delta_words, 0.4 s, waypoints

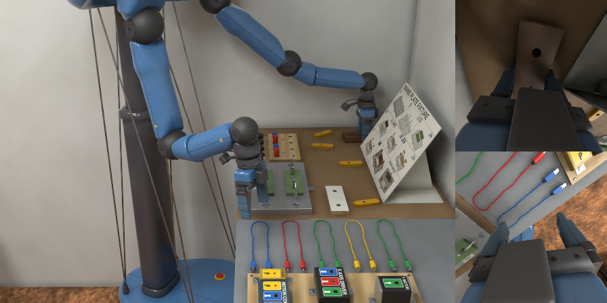R 47 826 1343, 10 99 -10, -49 -4 -87, 94. L 510 945 2053, 0 100 0, 3 0 -100, 56. Base. Camera 964, -1 44 90, 100 3 0

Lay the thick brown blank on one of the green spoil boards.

R right 0 L up 11 cw 1 close 13
